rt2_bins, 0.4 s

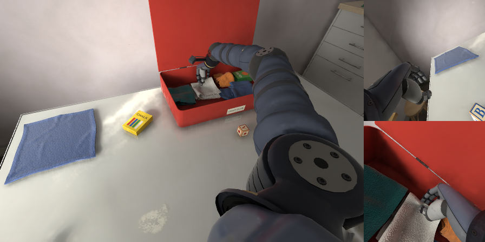R 587 -680 37, -7 3 -100, 89 -45 -8, 6, tips 17 42 122, 21 62 125, 4 63 126, -13 58 122, -27 60 109. L 471 252 134, 41 -26 -87, -87 18 -46, 30, tips 15 -25 124, 21 -69 125, 4 -70 125, -13 -69 122, -28 -72 109. Base. Head -45 46. Camera 107 -57 555, 49 -49 -72, -71 -71 0

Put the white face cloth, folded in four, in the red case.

0 132 126 129 118 108 127 168 127 110 131 129 137 129 128 136 129 128 134 128 128 134 128 128 128 128 128 128 128 175 128 128 128 128 128 128 128 128 128 128 128 128 128 128 128 128 128 128 128 128
